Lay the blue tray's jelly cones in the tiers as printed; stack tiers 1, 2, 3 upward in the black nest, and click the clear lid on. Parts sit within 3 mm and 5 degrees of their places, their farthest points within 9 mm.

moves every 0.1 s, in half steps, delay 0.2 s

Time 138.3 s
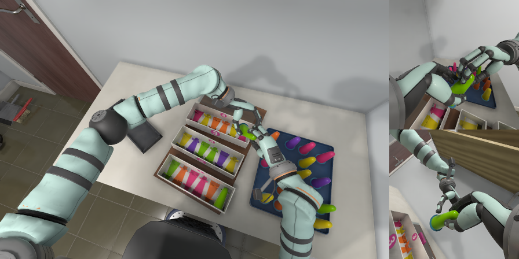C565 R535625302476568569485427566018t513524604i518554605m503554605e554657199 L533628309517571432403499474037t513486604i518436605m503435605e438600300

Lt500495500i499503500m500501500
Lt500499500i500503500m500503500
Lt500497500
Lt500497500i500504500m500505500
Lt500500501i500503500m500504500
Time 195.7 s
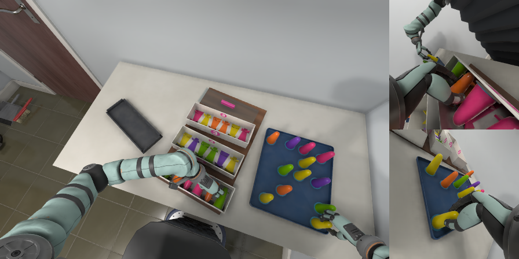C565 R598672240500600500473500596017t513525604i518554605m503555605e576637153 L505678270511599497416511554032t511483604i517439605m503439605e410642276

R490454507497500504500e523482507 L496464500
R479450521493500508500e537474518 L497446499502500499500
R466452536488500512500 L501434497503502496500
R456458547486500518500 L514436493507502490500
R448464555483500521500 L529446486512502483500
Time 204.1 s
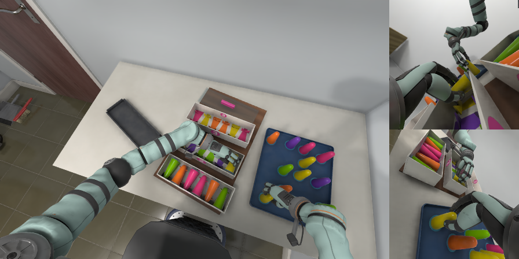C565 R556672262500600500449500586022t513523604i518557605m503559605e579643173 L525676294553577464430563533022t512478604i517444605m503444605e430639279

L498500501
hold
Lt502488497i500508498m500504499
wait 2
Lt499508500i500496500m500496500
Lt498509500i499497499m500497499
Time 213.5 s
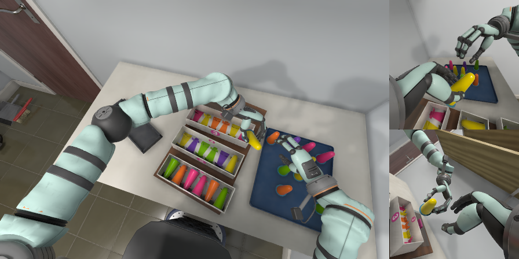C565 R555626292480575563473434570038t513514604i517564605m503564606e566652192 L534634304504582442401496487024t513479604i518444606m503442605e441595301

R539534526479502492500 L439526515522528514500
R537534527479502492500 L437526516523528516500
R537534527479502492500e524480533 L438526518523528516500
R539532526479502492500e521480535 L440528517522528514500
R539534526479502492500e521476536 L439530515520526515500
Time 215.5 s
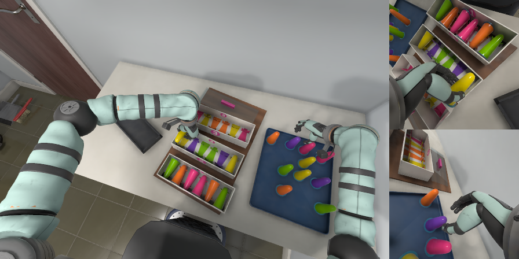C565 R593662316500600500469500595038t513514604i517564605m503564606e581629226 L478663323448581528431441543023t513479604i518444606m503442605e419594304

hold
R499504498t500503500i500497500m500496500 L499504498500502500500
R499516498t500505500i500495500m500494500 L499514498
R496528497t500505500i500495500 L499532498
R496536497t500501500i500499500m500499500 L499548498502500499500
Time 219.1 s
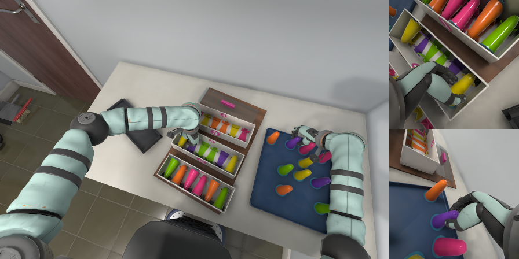C565 R593673316500600500469500595017t513525604i517555605m503555605e579632226 L479679323448581529432441543035t512486604i518438605m503438605e422604301

hold
Rt500511497
hold
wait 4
R497488499 L502490495
R496478497 L507478492
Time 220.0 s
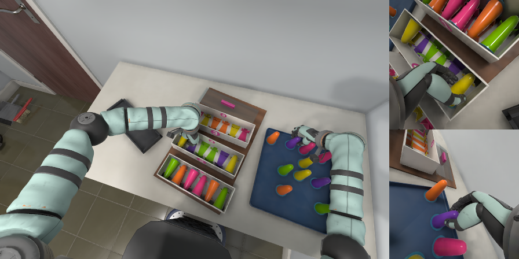C565 R593673316500600500469500595017t513525604i517555605m503555605e579632226 L479679323448581529432441543035t512486604i518438605m503438605e422604301

R496462497 L513458490
R496448497498500501500 L516442486501502497500
R488442497495500504500 L521438479503502492500
R474444497493500508500 L527440472505504487500
R458452495488500512500 L534454464507506481500
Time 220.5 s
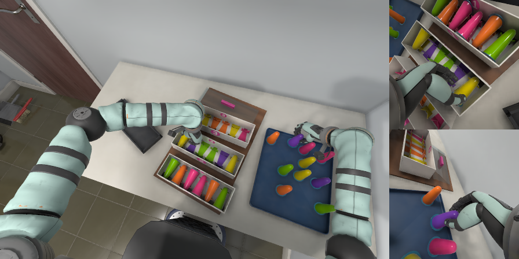C565 R592663316498600499469501595017t513525604i517555605m503555605e581629226 L483668320451582530430443543035t512486604i518438605m503438605e422598303

R444462493483500517500 L539468455509508476500
R435470493479500521500 L545478450511510471500
R430472493479500521500 L548484447512510470500
R430476491477500522500 L547486445512510470500
R430476491478500524500e482492528 L547484445512510468500
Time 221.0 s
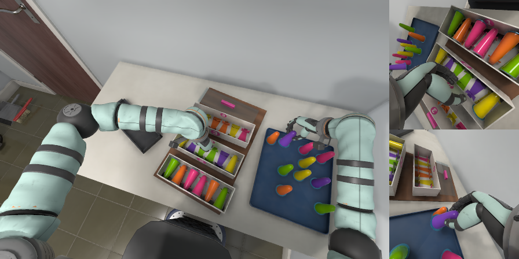C565 R576654314483597483469511594017t513525604i517555605m503555605e581625230 L496660308474587541422455544035t512486604i518438605m503438605e419597303

R430476491478500524500 L548486447512510468500
R430474493478500524500 L548488447512510470500
R430476491478500524500 L548488447512510470500
R430476491480500523500 L548486447512510468500
R430476491479500521500 L548486447512512468500
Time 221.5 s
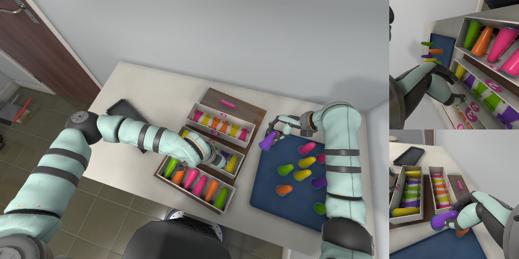C565 R556648312463585463465524591017t513525604i517555605m503555605e577623236 L511657294503585553416474548035t512486604i518438605m503438605e421605301

R430476491477500522500 L547488445512512470500
R432478492478500524500 L546488448512510470500
R437480492481500520500 L542490454511508473500
R451484494485500516500 L533492462510506478500
R466488494490500511500 L521494475506506484500
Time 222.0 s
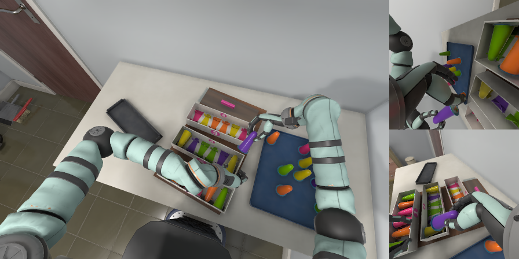C565 R537642309448567448459534585017t513525604i517555605m503555605e573622241 L525654281531574560416492554035t512486604i518438605m503438605e426618295

R482492495 L511496486503504492500
R492494497499500503500 L505496491
hold
R497496499
hold
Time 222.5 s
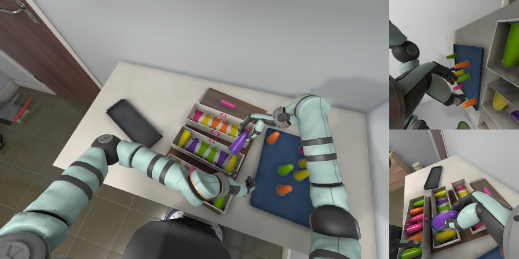C565 R533640309444561444457536583017t513525604i517555605m503555605e572622242 L529653277538570561417496556035t512486604i518438605m503438605e427622293

hold
R503500488501500497500 L502490504502498499500t501500500i500497500m500497500
R509502476504498494500e508512485 L507480510504494500500
R518504458506494489500e520516471 L516470521506490504500
R525504444507492486500e530516460 L523464531510486507500
R523504450507494486500 L525472535510486507500
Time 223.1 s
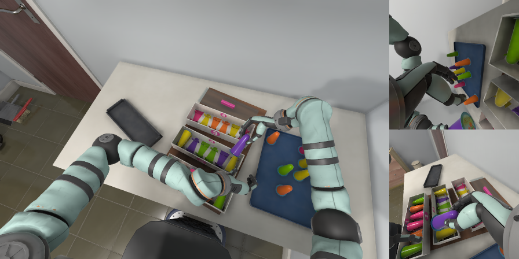C565 R535641304448566445457536583017t513525604i517555605m503555605e575624238 L531650280534569564415494552038t513486604i518436605m503435605e430620294

R517504461504496489500 L521486536506490504500
R509502476502496495500 L514496529504494503500
R502498490 L506500517
R498496496 L500502509
hold
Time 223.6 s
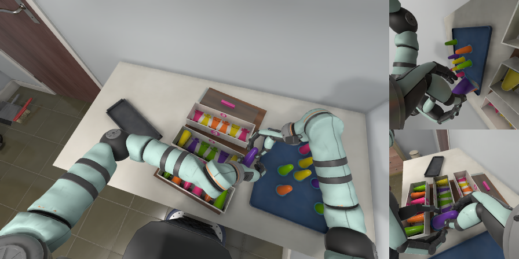C565 R540643295456572446457536583017t513525604i517555605m503555605e580626231 L536647289526566570411488545038t513486604i518435605m503435605e436616295

hold
hold
L499500498t500495500i500505500m500505500
L498502501
Lt500495500i500506500m500505500
L497498499t500496500i500506500m500505500
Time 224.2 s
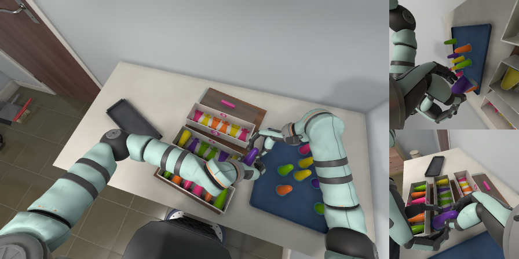C565 R540643295456571446457536583017t513525604i517555605m503555605e580626231 L536648289526566570411488545032t513483604i518439605m503438605e436617295

Lt500497500m500505500
Lt500501500i500501500m500501500
Rt501508498i500495499m500497499 Lt500496499i500503499m500500499
Rt500503500i500498500m500499500 Lt501491498i500506498m500501499
Rt500499500i500501500m500501500 L497496499t501488498i500508498m500503499
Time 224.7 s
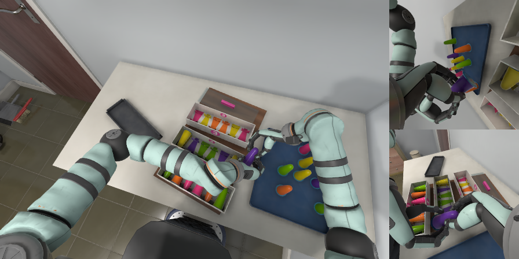C565 R540643295456571446457536583017t513525604i517555605m503555605e580626231 L536648289526566570411488545027t513481604i518442606m503442605e436617295

R497494499t500499500i500501500 Lt501489498
Rt500498500i500502500m500502500 Lt501489498i499509498m500504499
Rt500498500i500502500m500503500 Lt501488498
Rt500494500i500506500m500506500 Lt501488497m501504499
R501492502t500491500i500507500m500507500 Li500509498
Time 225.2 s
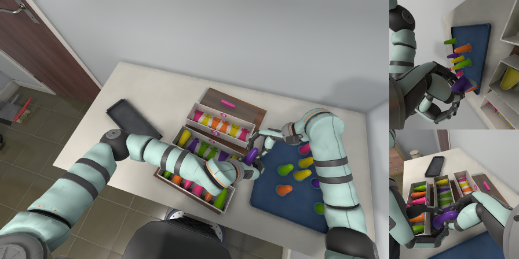C565 R539643295456571446457536583022t513523605i517558605m503557605e580626231 L536648289526566570411488545024t513480604i517443605m503443605e436617295

R505486506i500505500 L497496499
R513478514 L496496500
R520470519501500497500 L489498505496498502500
R529472520506500495500m501501500 L473504513490498507500
R536482512512498492500 L457508522484496512500
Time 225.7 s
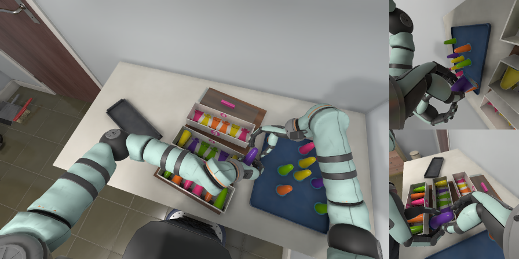C565 R543639298456572446457536583037t513514605i517564605m503564605e581622234 L535648290525567569411488544024t513479604i518443606m504443605e435617295

R542502500517498485500 L444512531479496516500
R548520489524498480500e506526471 L431516537474496519500
R551532476527496478500e502542457 L426516539470494521500
R551540472529496478500e500546447 L425518542471494522500
R551544472529496478500 L425518544469494523500
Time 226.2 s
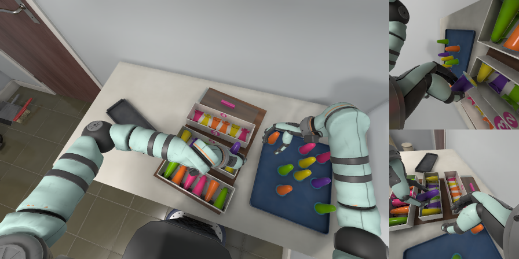C565 R556642298468586460460526588038t513514605i517564605m504565605e583625228 L519653298511583554412484544024t513480604i518443606m504443605e423610300

R551546472529496478500 L424520545469494523500
R553546471530498475500 L424520545469494523500
R551544472528498476500 L425520544471494522500
R545540474526496479500e474544448 L430518539473494522500
R540534477523496483500 L438516533475496518500
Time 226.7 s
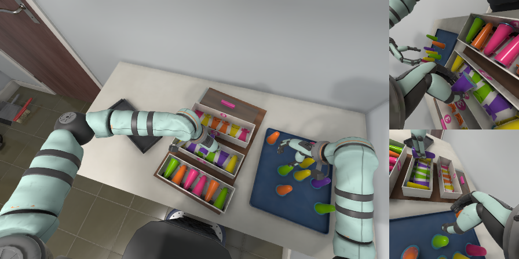C565 R571655292489598486461509592038t513514605i517564605m504565605e581638210 L498660310490595528413478545024t513480604i518443606m504443605e412602302

R530524484517498485500 L455510526483496515500
R517514490511500490500 L472506515489498510500
R506506495505500496500 L486502507
R501500497 L494500501499498503500
hold
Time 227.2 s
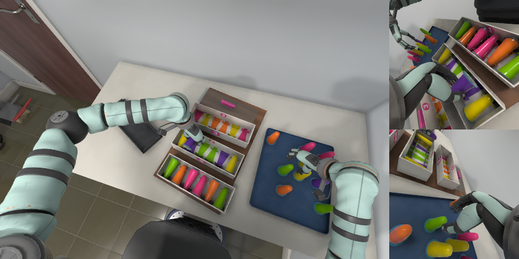C565 R579662288500600500460500592038t513514605i517564605m504565605e577645202 L487663316479597513415475546024t513480604i518443606m504443605e410601302

L499496498500500500500
hold
hold
R499506498502500499500t500504500i500497500m500497500 L499504498
R499516498t500506500i500495500m500495500 L499516498498498501500
R497528499m500495500 L499532498
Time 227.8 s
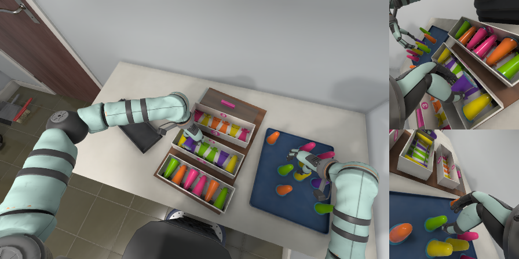C565 R579663288500600500460500592037t513514605i517564605m504564605e576645202 L487664316478597513415474546024t513480604i518443606m504443605e410601302

R497538499t500502500i500499500m500499500 L499546498t502488497m499504499
R497534499t500506498i500496499m500498499 L499550498
R499524498t500502500i500499500m500499500 L500546500500498500500
R499512498t500506499i500496500m500497500 L499532498
R499504498t500508498i500495499m500496499 L499516498500500500500
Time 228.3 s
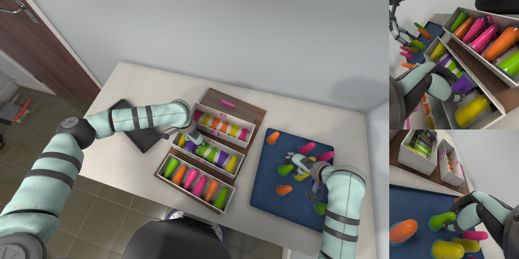C565 R579672289500600500460500592024t513522604i517558605m504560605e573648200 L487676316477597511414474545024t513480604i518443606m503444605e412609300

Rt499498500i501500500m500499500 L499506498
L499500498
Rt500495501i500502501
hold
R497496499t500499500
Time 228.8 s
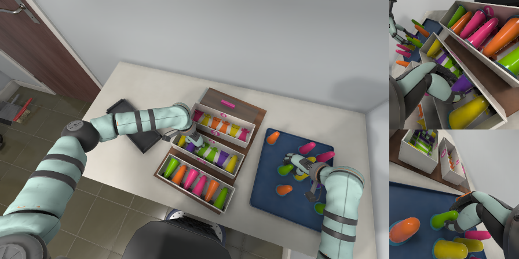C565 R579673288500600500460500592025t513520604i518558605m504558605e572648200 L487679316477597511414474545024t513480604i518444606m503444605e413610299

Re494504507
Rt500501500
hold
hold
hold
hold
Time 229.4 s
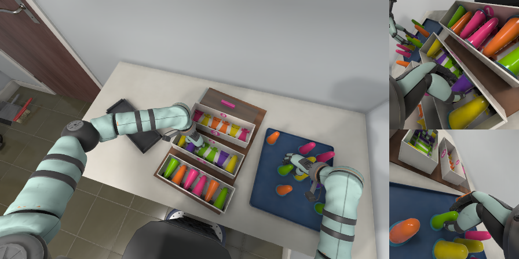C565 R579673289500600500460500592025t513521604i518559606m504558605e572648201 L487679316477597511414474545024t513480604i518444606m503444605e413610299

R501498497
hold
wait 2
Rt500505500i500493499m500495500
R499498498 L499500498
Ri500493500m500495500
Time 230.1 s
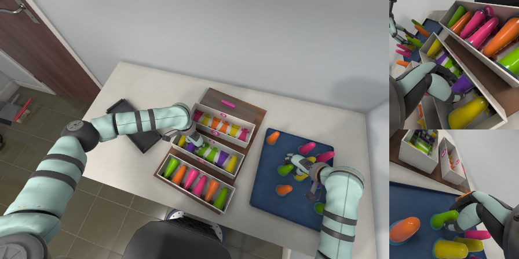C565 R579673288500600500460500592025t513521604i518558606m504558605e572648201 L487679316477597511414474545024t513480604i518444606m503444605e413610299

Rt500501500i500499500m499500500 Lt500488497i500508498m501502499
Rt500505499i500497499m500499500
Rt501510497i500494498m500498499
Rt502512496i500492497m500497498
hold
Rm500497499
Rt501510497i499493498
Ri499494498
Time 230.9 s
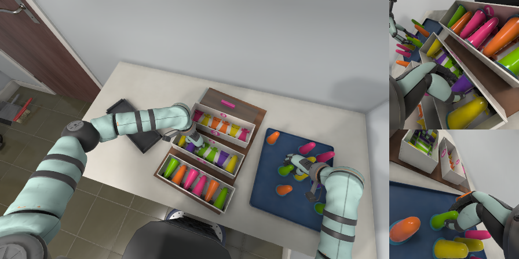C565 R579673288500600500460500592017t513524604i518554605m503554605e572648201 L487679316477597511414474545024t513480604i518444605m504444605e413610299

hold
hold
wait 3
Lt498507500i500497500m500496500
Lt498509500m500497499
Lt498510500i499497500m500497499
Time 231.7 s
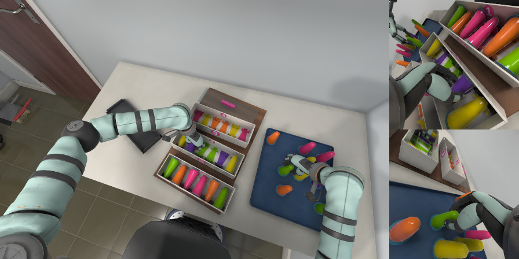C565 R579673288500600500460500592017t513524604i518554605m503554605e572648201 L487679316477597511414474545025t513481604i518444605m504443605e413610299

Lt499505500i499497500m500496500
Lt499500500i500496500m500496501
Lt500497500i500496500
hold
hold
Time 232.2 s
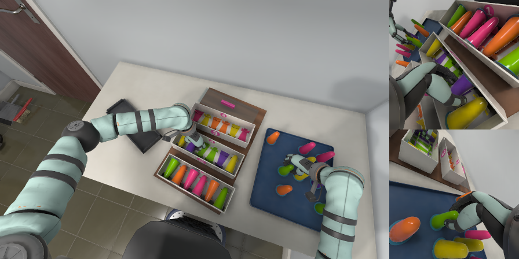C565 R579673288500600500460500592017t513524604i518554605m503554605e572648201 L487679316477597511414474545038t511488604i518438606m504438605e413611299

hold
R497490499 L501488497
R496480497 L503476496
R493464494504498503500 L505456496
R488450493509500505500 L506436495
R480438490513500509500 L515430495495494498500
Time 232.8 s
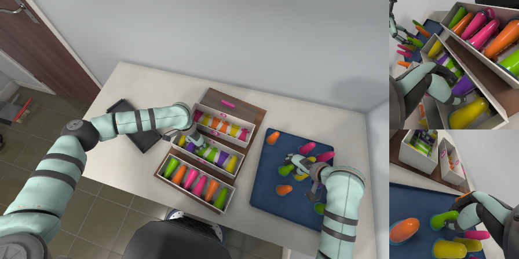C565 R579670288500600501460500592017t513524604i518554605m503554605e573648200 L488676316477597511414474545037t511487604i518437606m504437605e413608300

R471432485518500514500e498504486 L525436497489488496500
R466432483522500518500 L537448498483484492500
R463432482525500519500 L546460499480480490500
R462432480525498519500 L551468500477476489500
R460432481525498519500e482512484 L552474502477474489500
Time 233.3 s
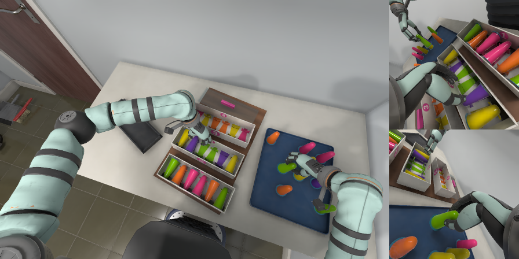C565 R572654285488598517461480590017t513524604i518554605m503554605e573649195 L495660315481598500409482538037t511487604i518437606m504437605e417602302

R461432483525500519500e477514489 L553476500477474489500
R460434481525500519500e478514490 L553476500477474489500
R460434481525500519500e476514491 L553476500476474487500
R460434481525498519500e476514496 L553478500476474487500
R461434483525498519500e473514499 L552476498477474489500
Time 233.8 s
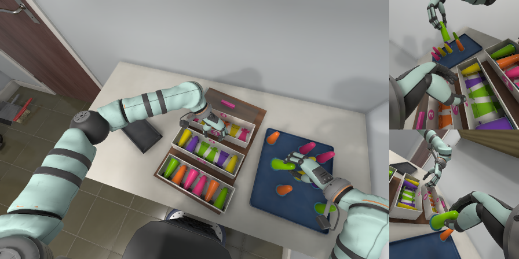C565 R561635281472588539467453582017t513524604i518554605m503554605e567652190 L511653315494596474402498517037t511487604i518437606m504437605e426603301

R461434483525500519500e470514501 L552478498479474488500
R461436483525500519500e467514504 L548478499479474488500
R464442484522498518500e468514508 L544480499479476488500
R472456487517498512500 L532484498485482492500
R481468491511500508500 L523488498490488493500
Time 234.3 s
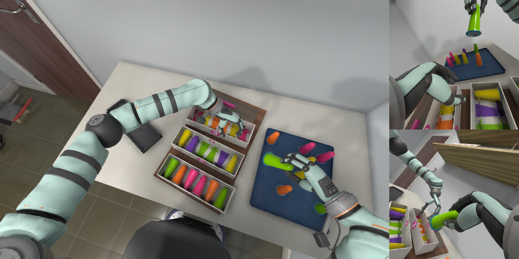C565 R550617277457570557477431569017t513524604i518554605m503554605e559656190 L526647314512588454401510492037t511487604i518437606m504437605e434606300

R489482494507500506500 L513492499494492496500
R494490496 L504494498
L499496498
hold
R497498499
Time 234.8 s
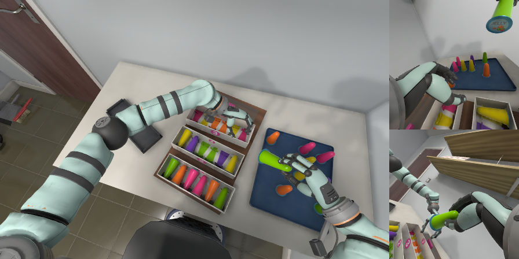C565 R547611276453563562481425563017t513524604i518554605m503554605e557657191 L531645314520584449402512483037t511487604i518437606m504437605e436606299

hold
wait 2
R496502506501502497500 L503488492497500499500t502499500i500499500m500498500
R495508513502504495500 L509476487494498501500
R492518526504510489500 L518456481489498505500
R491530537507514481500e471508505 L527438472486498507500
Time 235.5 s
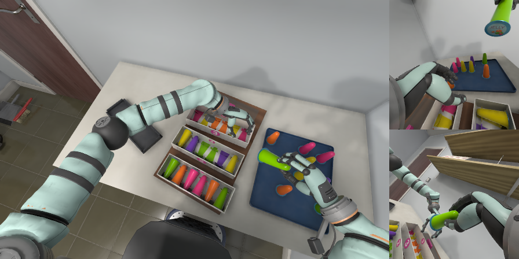C565 R547613278455564563481425563017t513524604i518554605m503554605e556657192 L532643313520583448402512482038t512486604i518436606m504436605e437605299

R490536544507516477500e484504494 L533430462481498507500
R488538545507518477500e489504494 L535432457481496507500
R490532536507516481500e493502494 L531452457485496505500
R494520525505510487500e504500494 L522476461488498503500
R495510513503506492500e512496497 L512492470
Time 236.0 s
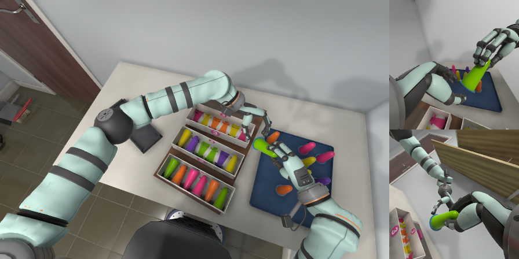C565 R545623289477566571476425562017t513524604i518554605m503554605e550659191 L541628303516575436402502478038t513486604i518436606m504435605e443596300

R495502504e512496497 L506500480498500501500
L500500491498500501500
R497496499 L498498496
hold
L496498497
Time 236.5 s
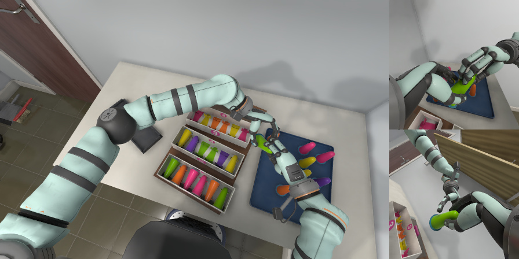C565 R545625292481566573475425561017t513524604i518554605m503554605e552658190 L544627298515573433402500478038t513486604i518436606m504435605e445596299

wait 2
Lt500497500i500503500m500502500
L496498497t500495500i500505500m500508500
Li500506500m500504500
Lt500496500i500506500m500504500
Lt500496500i500505500m500504500
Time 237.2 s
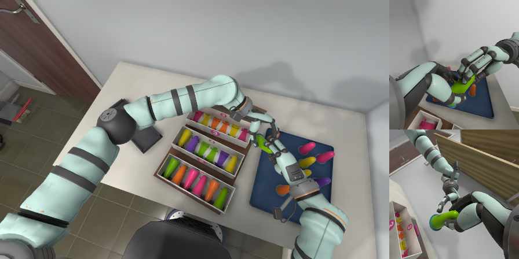C565 R545625292481566573475425561017t513524604i518554605m503554605e552658190 L543628298515573433402500478031t513483604i518439606m504440605e445596299

Lt500496500
Rt501507498i500495498m500498499 Lt499500500m500499500
Rt500502500i500498500m500499500 Lt500495499i500504499m500500499
R497494499t500499500i500501500m500501500 Lt500491498i500507498m500502499
Rt500499500i500501500m500502500 Lt501488497i500509497m500503499
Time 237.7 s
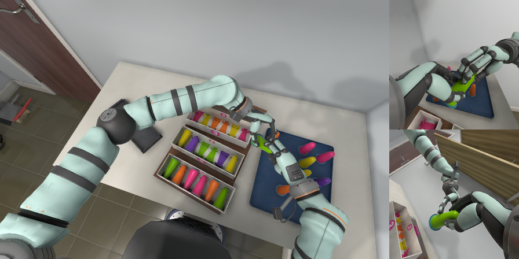C565 R545625292481566573475425561018t513524604i518554605m503554605e552658190 L543628298515573433402500478026t513481605i518443606m504442605e445596299

Rt500499500i500502500m500502500
Rt500498500i500503500m500503500 Lt501488497i499509497m500504499
R499496498t500494500i500506500m500507500 Li499509498
R499494494t500491500i500507500m500508500
R500488487t500494500i500506500
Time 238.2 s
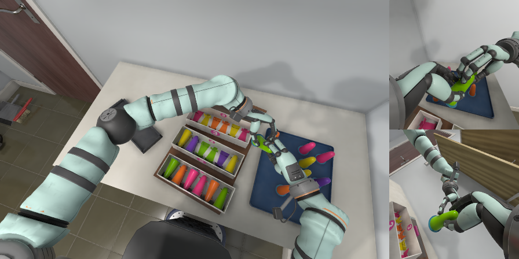C565 R545624292481566573475425561024t513521604i518557605m503557605e552658190 L543628298515573433402500478022t513479604i518445605m504443605e445597299

R505482478499500498500 L495496498502502499500
R512482470497500499500 L493500499
R525492464492500497500 L484508503507508501500
R538506463485500496500 L474514506514514502500
R547520465480500496500e547478465 L466522507519518502500
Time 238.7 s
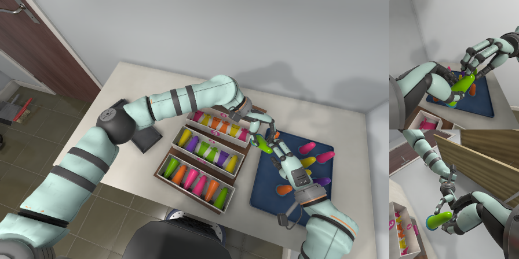C565 R547621286482567572474426563037t513515604i518564605m503564605e558656186 L542628298514574434402501480022t513479604i517445606m504443605e444597299

R555532466478500495500e544476462 L458528509521522503500
R557538467477500493500e545472459 L452530511522524505500
R557540467477500493500e544470462 L452530511524526504500
R557540467475500494500e539468466 L452530511524526504500e485498505
R558540468474500492500e537468471 L451532509524526504500e482496504
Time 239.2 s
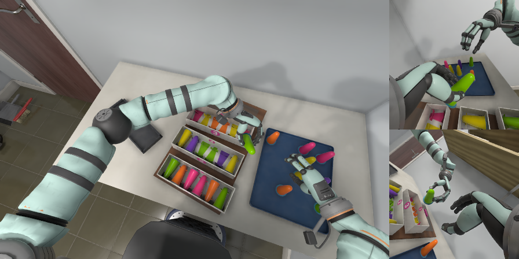C565 R562630276485581557471441576037t513514604i518564605m503564605e571649175 L532637302500585448400500499022t513479604i517445606m504443605e440598301

R558538468474500492500e535468475 L451530509524526504500
R557540467475500494500 L451532509524526504500
R560540468475500494500 L452532511524524504500
R560542468474500492500 L452532511524524504500
R558542468474500492500 L451532509524526504500
